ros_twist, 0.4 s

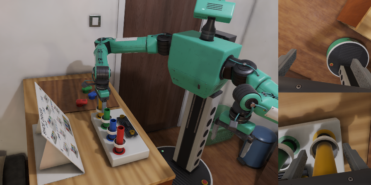R 536 -270 121, -1 -1 -100, -33 -94 1, 73. L 454 398 280, 0 0 -100, 0 -100 0, 110. Base. Camera 1187 579 833, -65 -58 -49, -71 70 11

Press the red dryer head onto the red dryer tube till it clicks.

right_twist: {linear: {x: 0.001, y: -0.007, z: 0.172}, angular: {x: 0.00, y: 0.00, z: 0.00}}
right_gripper: {position: 0.073}
left_twist: {linear: {x: 0.000, y: 0.000, z: 0.000}, angular: {x: 0.00, y: 0.00, z: 0.00}}
left_gripper: {position: 0.110}
cmd_vel: {linear: {x: 0.000, y: 0.000}, angular: {z: 0.000}}
